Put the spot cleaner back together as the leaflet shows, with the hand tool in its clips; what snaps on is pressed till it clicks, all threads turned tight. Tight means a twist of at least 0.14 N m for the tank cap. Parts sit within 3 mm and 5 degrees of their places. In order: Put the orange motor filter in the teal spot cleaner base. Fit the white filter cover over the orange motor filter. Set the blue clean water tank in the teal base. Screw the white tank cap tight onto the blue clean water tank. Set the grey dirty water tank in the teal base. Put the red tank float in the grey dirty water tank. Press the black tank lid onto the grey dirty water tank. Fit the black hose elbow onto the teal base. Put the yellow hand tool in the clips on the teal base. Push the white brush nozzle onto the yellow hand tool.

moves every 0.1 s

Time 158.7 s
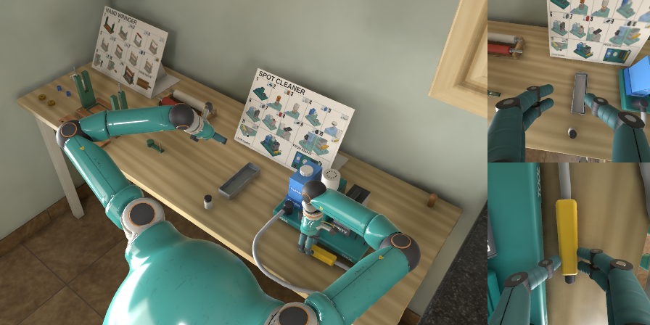C544 R550796468505600496443499418021t500481645i512519645m488519646e590726410 L475744537536578552583499444045t500532645i512469647m488469646e381706494

R500470500500495500500
R503460498500489500500
R507458496499483500500
R511467493499478500500
R514480492499475500500
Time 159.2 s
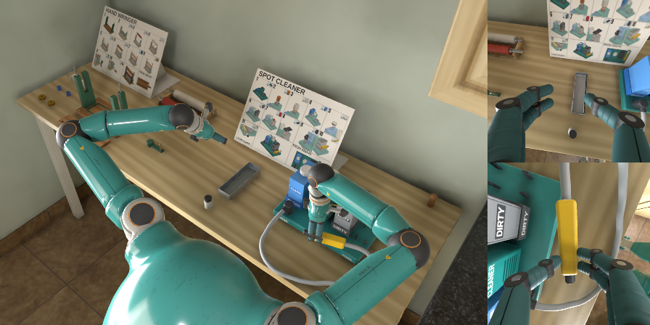C544 R554777466506600498471500404021t500481645i512519645m488519646e591717406 L475744537536578552583499444045t500532645i512469647m488469646e381706494

R515490491499474501500
R516494491499474500500
R516496491499474500500e508496484
R516496491499474500500
R516496491499473500500
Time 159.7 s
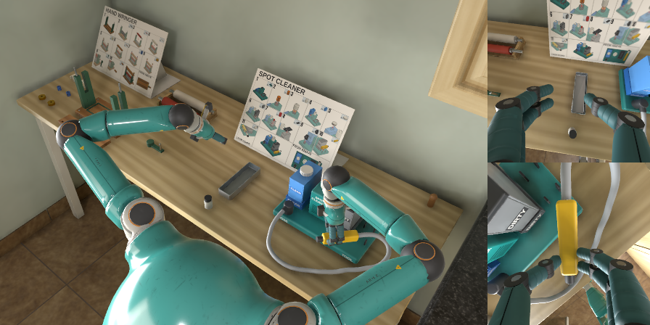C544 R563774461507600500521499402021t500481645i512519645m488519646e596715397 L475744537536578552583499444045t500532645i512469647m488469646e381706494

R516497491499474500500
R516497491499474500500
R517497491499473500500
R519498495499474500500
R522501500499475500500
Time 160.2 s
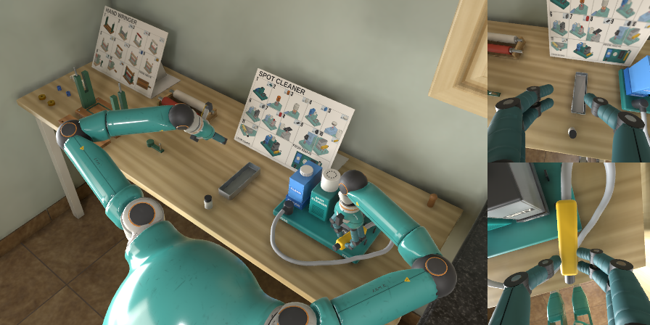C544 R573773457506600502565498424021t500481645i512519645m488519646e600716388 L475744537536578552583499444045t500532645i512469647m488469646e381706494

R526508513499479500500
R529513524500485500500
R525514526500492500500
R517511521
R508506512
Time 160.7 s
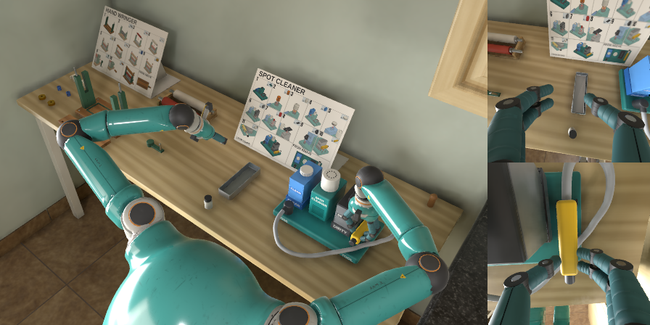C544 R585779468505600502578498438021t500481645i512519645m488519646e599721393 L475744537536578552583499444045t500532645i512469647m488469646e381706494

hold
R501500500501500499500
hold
hold
hold
R500501500501499500500
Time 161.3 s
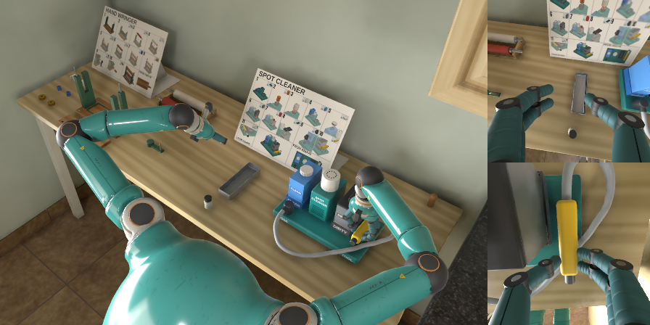C544 R585780468505600503578498438021t500481645i512519645m488519646e599721394 L475744537536578552583499444045t500532645i512469647m488469646e381706494

R501504500502499500500
R501505499502499500500
R501505499502499500500
R501505500502499500500e502500495
R501505500e501499497
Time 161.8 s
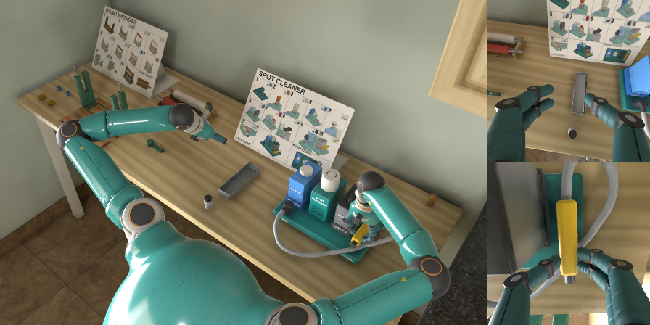C544 R586783468505600507579500439021t500481645i512519645m488519646e599723391 L475744537536578552583499444045t500532645i512469647m488469646e381706494

R500504500501500500500
R500505500
R501506500
R501505500
R500505500
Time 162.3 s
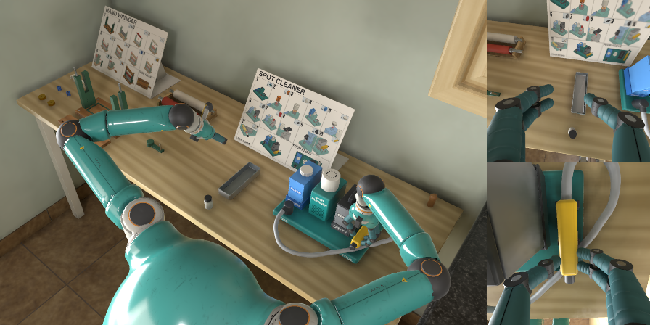C544 R586786468505600507579501439021t500481645i512519645m488519646e600724391 L475744537536578552583499444045t500532645i512469647m488469646e381706494

R500505500
R500505500
R500505500
R499506500
R499508499
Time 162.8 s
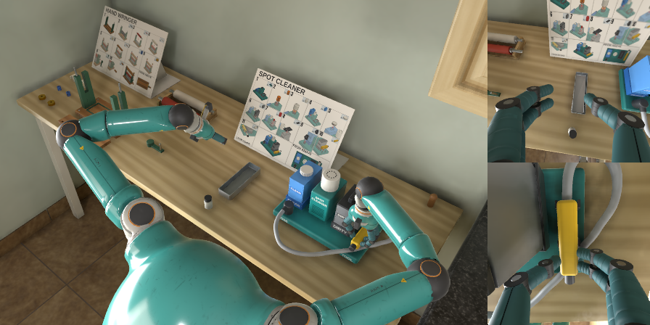C544 R586787468505600508579500439021t500480645i512519645m488519645e600724391 L475744537536578552583499444045t500532645i512469647m488469646e381706494

R500500500500500500500
hold
hold
hold
hold
hold
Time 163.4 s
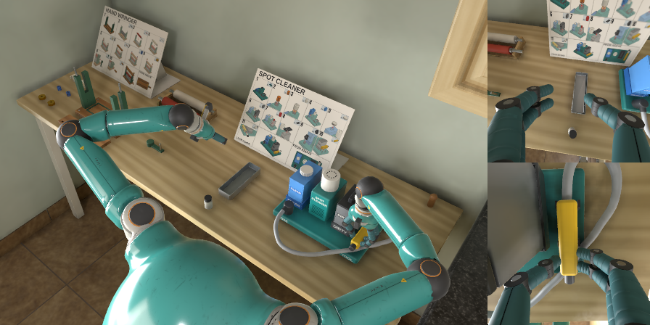C544 R586787468505600507579500439021t500480645i512519645m488519645e600724391 L475744537536578552583499444045t500532645i512469647m488469646e381706494

R500499499500499501500
R500496499
R500496499
R500495500
Rt500532483m500475489
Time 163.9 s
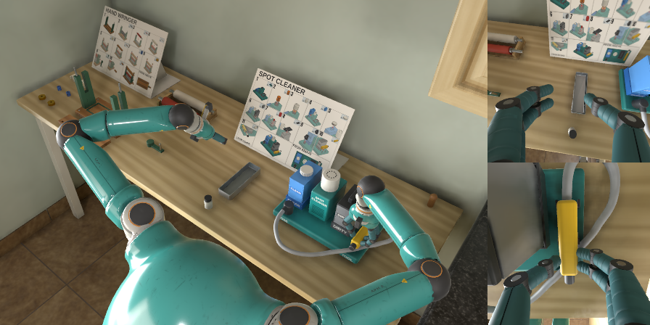C544 R586785468504600507579501439021t500480645i512519645m488519645e600724391 L475744537536578552583499444045t500532645i512469647m488469646e381706494

hold
hold
R499500501
R497500501
R495499500
R494499500501500500500
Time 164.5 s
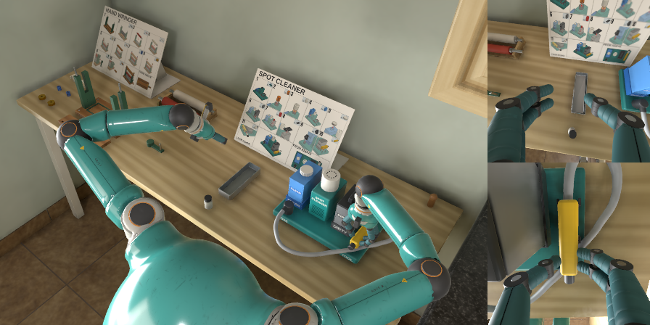C544 R585785468505600507579501439021t500481645i512519645m488519645e600724391 L475744537536578552583499444045t500532645i512469647m488469646e381706494

R494500501
R493502501500500501500
R493504502500500501500
R499500500500500500500
R500499500
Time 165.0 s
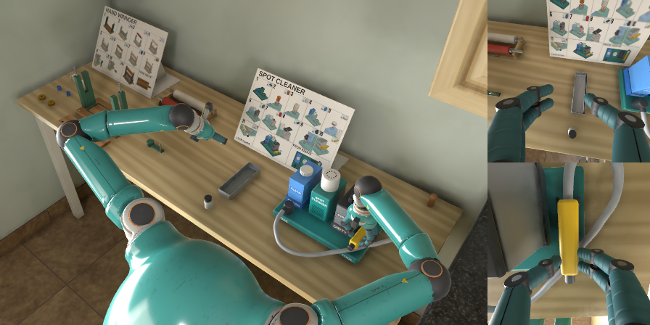C544 R585785467505600507578500437021t500481645i512520645m488519645e600724391 L475744537536578552583499444045t500532645i512469647m488469646e381706494

hold
R499500501
hold
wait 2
R499498500
R499496500
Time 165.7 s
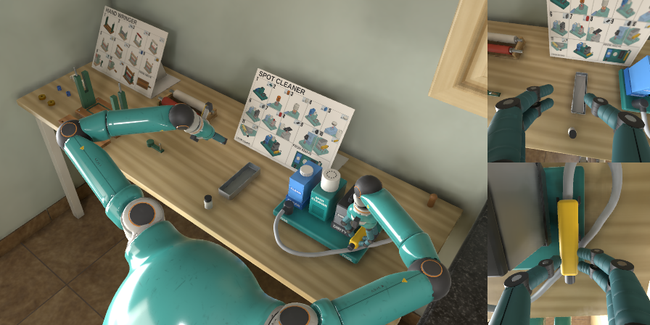C544 R584785467505600507578500438021t500481645i512520645m488519645e600724391 L475744537536578552583499444045t500532645i512469647m488469646e381706494

R500496500
R501497500
R501498500
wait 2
R499500500
R498502501500499501500
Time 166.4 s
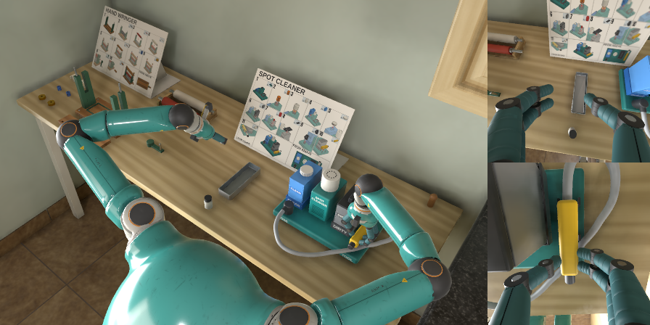C544 R584784467505600507578501438021t500481645i512520645m488519645e600723391 L475744537536578552583499444045t500532645i512469647m488469646e381706494

R497504502
R497505501500499501500
R498505501500499501500
R499505500
R499507500
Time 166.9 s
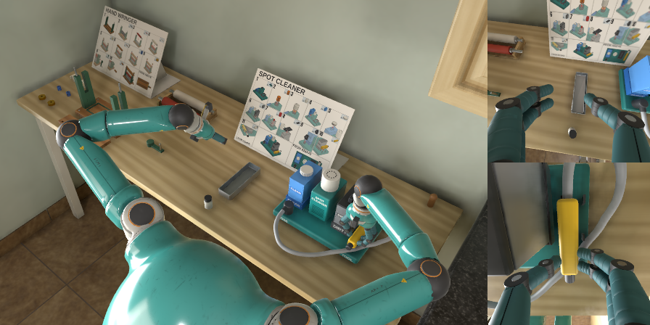C544 R583785468503600508579502439021t500481645i512520645m488519646e600724391 L475744537536578552583499444045t500532645i512469647m488469646e381706494

R499509500499499500500
R500500501500500500500
hold
R500501500499499500500
hold
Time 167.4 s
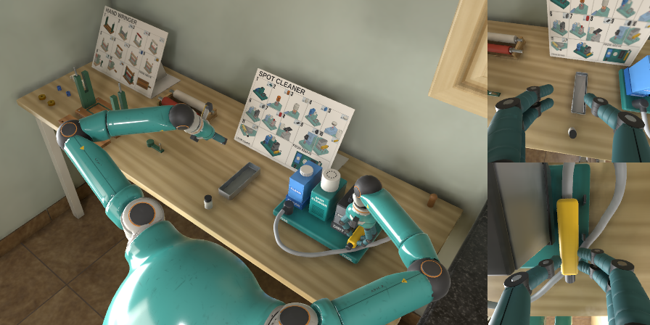C544 R583785468503600508579503439021t500482645i512520645m488520646e600724391 L475744537536578552583499444045t500532645i512469647m488469646e381706494

R500501500
hold
R500500500
R500498500
R500496500
R500496500
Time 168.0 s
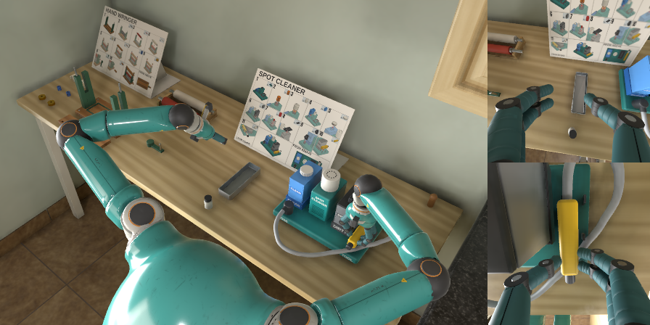C544 R583785468503600507580502439021t500482645i512520645m488520646e600724391 L475744537536578552583499444045t500532645i512469647m488469646e381706494

R500496500
hold
hold
hold
R501500500500500501500
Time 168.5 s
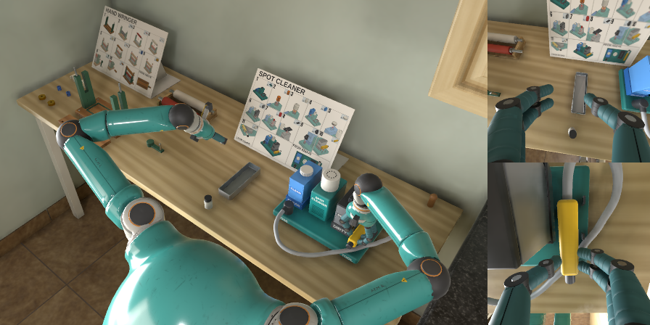C544 R583784468503600507579502439021t500482645i512520645m488520646e600723391 L475744537536578552583499444045t500532645i512469647m488469646e381706494

R501502500
R501505500499500501500
R501506501
R501505501
R501506500500499500500
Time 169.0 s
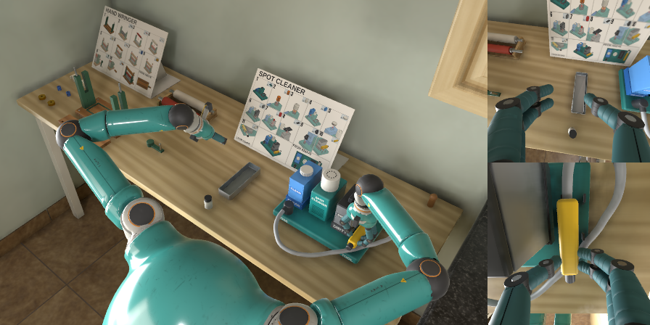C544 R583785468501600506579503439021t500482645i512520645m488520646e600724392 L475744536536578552583499444045t500532645i512469647m488469646e381706494

R501508501
R501500501500500500500
hold
R500501500
hold
hold
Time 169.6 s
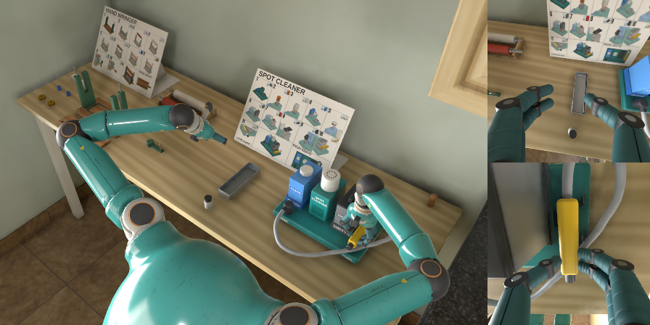C544 R584785468501600507580503439021t500482645i512520645m488520646e600725391 L475744537536578552583499444045t500532645i512469647m488469646e381706494

hold
R500499500
R500497500
R500496500
R500496500
hold
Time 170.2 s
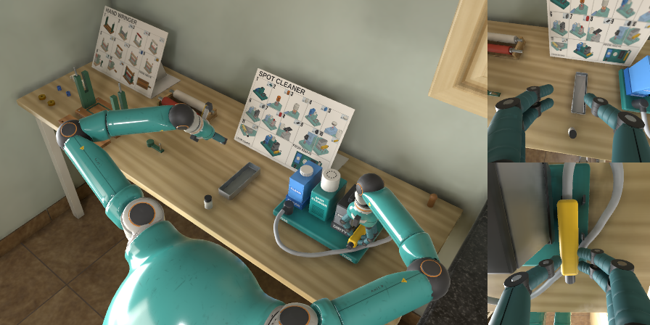C544 R583784468501600506580503439021t500482645i512520645m488520646e600724391 L475744537536578552583499444045t500532645i512469647m488469646e381706494

hold
hold
hold
R500503500
R500505500500500499500
R499505501
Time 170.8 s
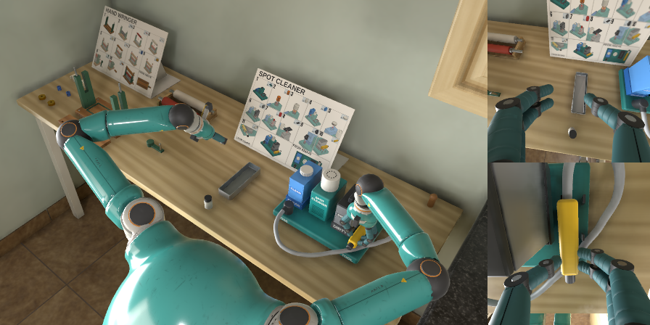C544 R583785468502600506579502439021t500482645i512520645m488520646e600724392 L475744537536578552583499444045t500532645i512469647m488469646e381706494

R499505501
R500507501
R500509501500500500500m500473488
R500500500
R501499500
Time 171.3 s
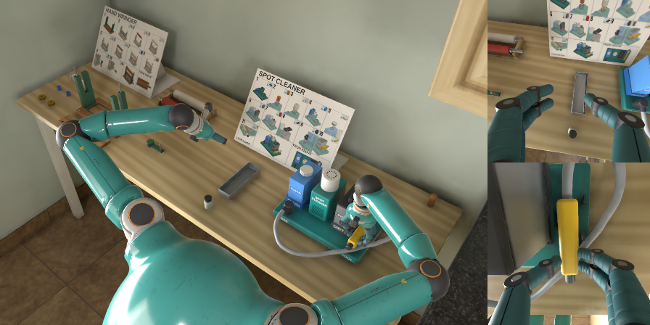C544 R583785468502600507579503439021t500482645i512520645m488520646e600725392 L475744537536578552583499444045t500532645i512469647m488469646e381706494

hold
hold
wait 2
R500499500
R500497500
R500496500
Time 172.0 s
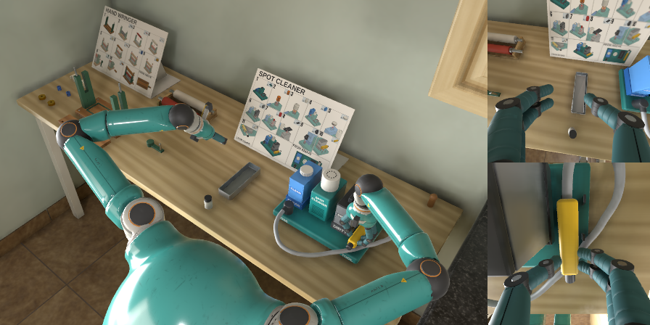C544 R583785468502600506579502439021t500482645i512520645m488520646e600724392 L475744537536578552583499444045t500532645i512469647m488469646e381706494

R500496500
R500497500
hold
hold
hold
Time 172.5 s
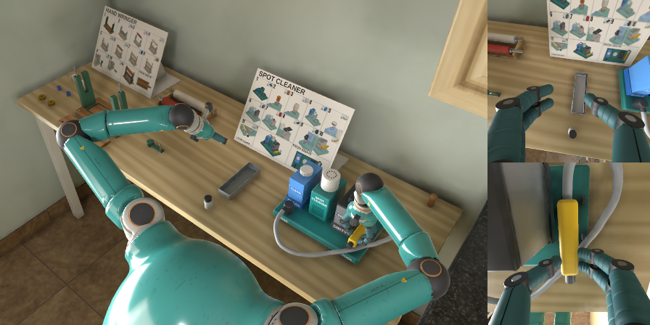C544 R583784468502600506579503439021t500482645i512520645m488520646e600724392 L475744537536578552583499444045t500532645i512469647m488469646e381706494

R498492497500510500500
R496485494500520500500
R494484491500524499500
R492487489500526499500
R489490488500527500500
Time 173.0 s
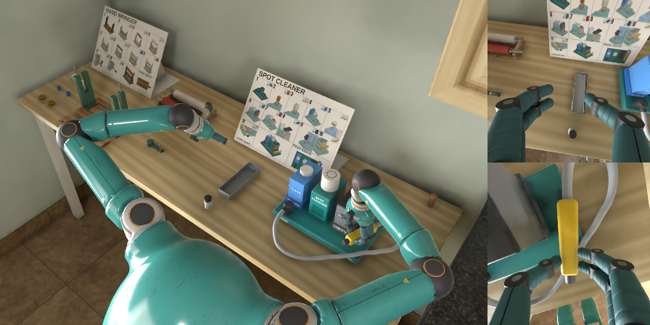C544 R580777464504600505550502413021t500482645i512520645m488520646e600720390 L475744537536578552583499444045t500532645i512469647m488469646e381706494

R486495488500527500500
R484498487500527500500
R483499486500527500500
R483500486500527500500
R484502487500527500500e500495498
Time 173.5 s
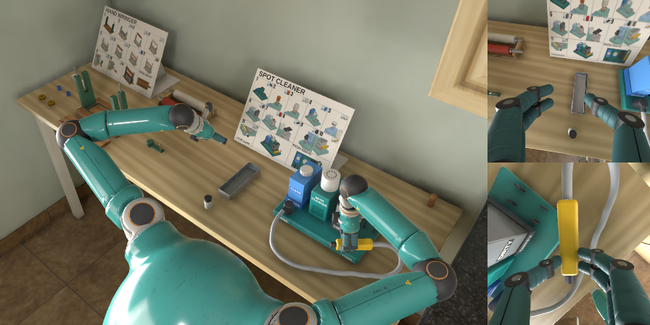C544 R571777456506600502500502400021t500482645i512520645m488520646e600719388 L475744537536578552583499444045t500532645i512469647m488469646e381706494

R485506489500527500500e500497499
R487510491500527500500e500501501
R488514493500527501500
R490517495500527501500
R491516496500524500500
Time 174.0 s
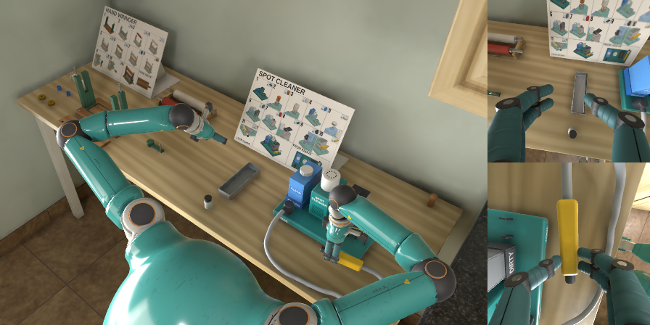C544 R564784452505600500450502413021t500482645i512520645m488520646e600720388 L475744537536578552583499444045t500532645i512469647m488469646e381706494

R492513496500519500500
R495507497499511500500
R499503499
hold
R500499500500500500500
R500499500
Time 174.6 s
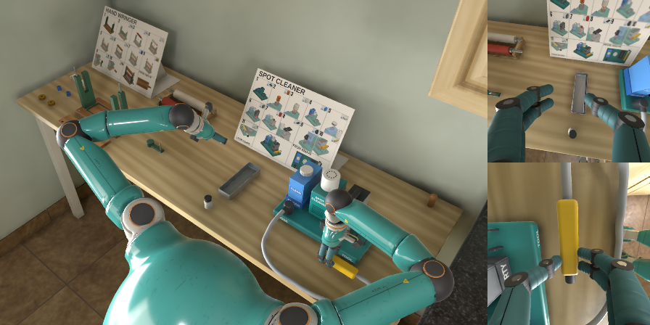C544 R563786451505600499439502421021t500482645i512520645m488520646e600722389 L475744537536578552583499444045t500532645i512469647m488469646e381706494

R501500500500499500500
R504506500500496500500
R507512501500492500500
R507515501500491500500
R506515500500493500500
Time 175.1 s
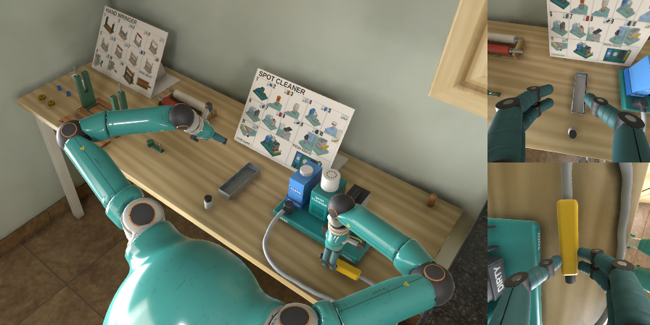C544 R565791451504600499447502415021t500482645i512520645m488520646e601724388 L475744537536578552583499444045t500532645i512469647m488469646e381706494

R504514499500496499500
R501512499500498499500
R500507500
hold
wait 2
R500500500
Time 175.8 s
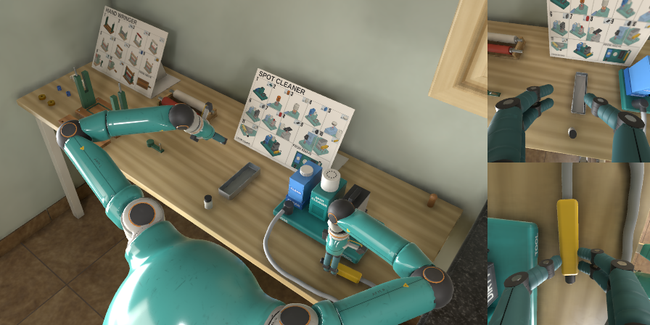C544 R566796451505600500450502413021t500482645i512520645m488520646e601727388 L475744537536578552583499444045t500532645i512469647m488469646e381706494

R500502500
R500504500
R500505500
R500505500
R500504500t500530484m500472487
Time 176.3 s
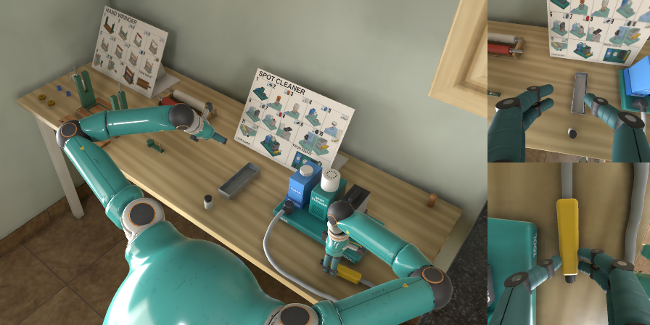C544 R566798451505600500450503413021t500482645i512520645m488520646e601728388 L475744537536578552583499444045t500532645i512469647m488469646e381706494

R500500500
hold
R500500500
hold
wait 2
Rt500519492i500483494m500482493
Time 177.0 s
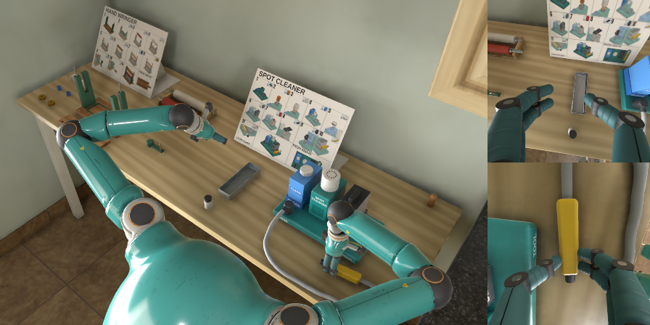C544 R566797451505600500450502413021t500482645i512520645m488520646e601728388 L475744537536578552583499444045t500532645i512469647m488469646e381706494

Rt500503499i500497499m500497499
Rt500499500i500501500m500501500
Rt500498500i500503500m500503500
Rt500498499i500504500m500504500
Rt500493500i500506500m500506500
Rt500492500i500506501
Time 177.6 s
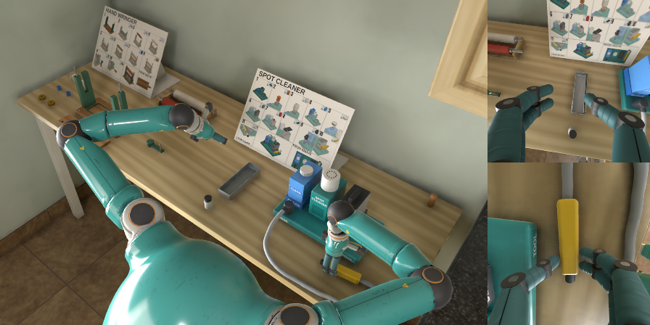C544 R566797451505600500450502413030t500477645i512524645m488524646e601728388 L475744537536578552583499444045t500532645i512469647m488469646e381706494

Rt500494501i500503501
Ri500502501m500502501
hold
Rm500501500
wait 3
R500497500
R500490500
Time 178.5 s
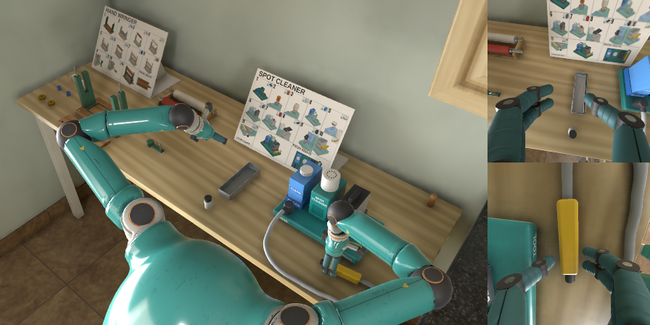C544 R566797451505600500450502413041t500471646i512528647m488528646e601727388 L475744537536578552583499444045t500532645i512469647m488469646e381706494

R500483500
R500476500
R500476500500497500500
R500484500499490500500
R500491501499483500500
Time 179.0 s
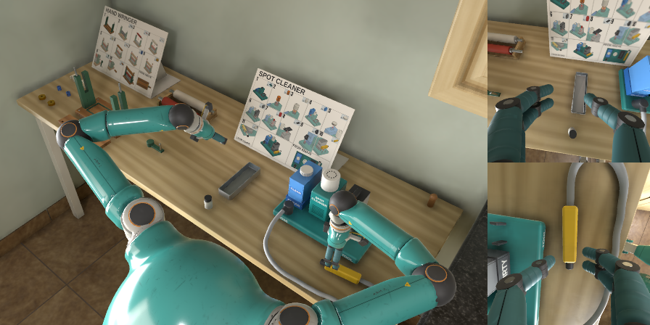C544 R566787451506600500456502410041t500471646i512528647m488528646e601722387 L475744537536578552583499444045t500532645i512469647m488469646e381706494

R500494500498478499500
R500493499498475498500
R500493500499473499500
R501493499499473499500
R502494498498473498500e500494498
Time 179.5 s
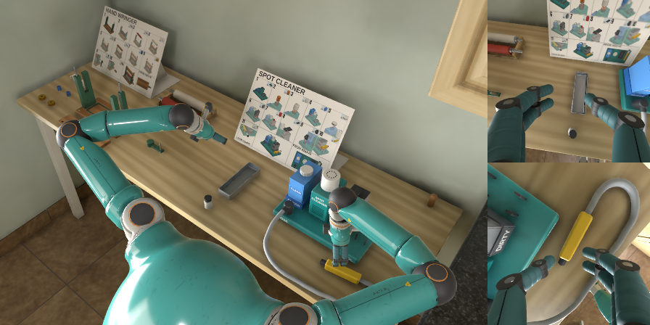C544 R566783451508600501503500400041t500471646i512528647m488528646e601721387 L475744537536578552583499444045t500532645i512469647m488469646e381706494

R502495498499474498500e500494497
R502497498499473498500e501496495
R503498497499473498500
R504499497499473498500
R505500497500473498500
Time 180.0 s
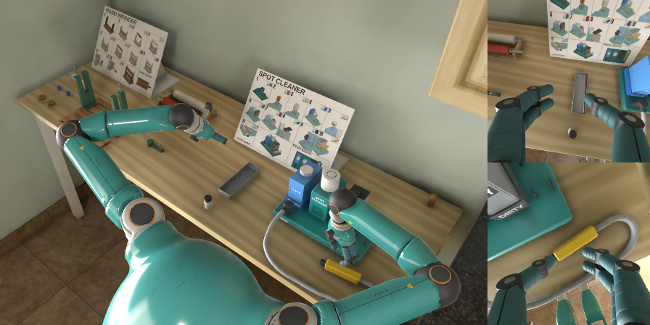C544 R568781450512599504552498415041t500471646i512528647m488528646e601719384 L475744537536578552583499444045t500532645i512469647m488469646e381706494

R505500496500473498500
R506500495500473498500
R507501495500473498500
R507503495500474498500
R506503495501473498500
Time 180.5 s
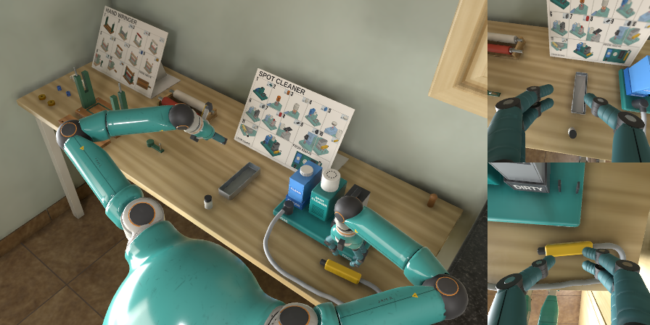C544 R571782447512599511587495451041t500471646i512528647m488528646e603720377 L475744537536578552583499444045t500532645i512469647m488469646e381706494

R506502495501473499500
R507502495501473499500e502498483
R507502495501473499500e502498482
R507502495501473499500e501498483
R507502495502473499500
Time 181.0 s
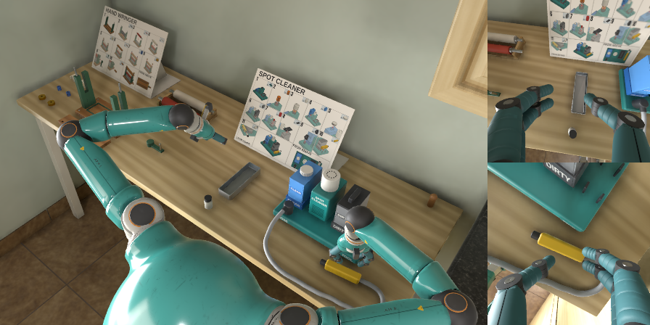C544 R575783445507598518600493500041t500471646i512528647m488528646e604719367 L475744537536578552583499444045t500532645i512469647m488469646e381706494

R507503495502473499500
R507503494502473499500
R508502495502473499500
R507502495502473499500
R507502495502473500500
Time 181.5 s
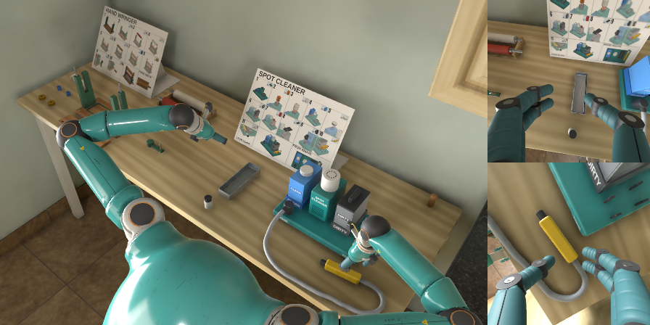C544 R579784442498597524586489549041t500471646i512528647m488528646e604720358 L475744537536578552583499444045t500532645i512469647m488469646e381706494

R507503495502473500500
R507502496502474500500
R507502496502476500500
R505502497502481500500
R503501498501486499500
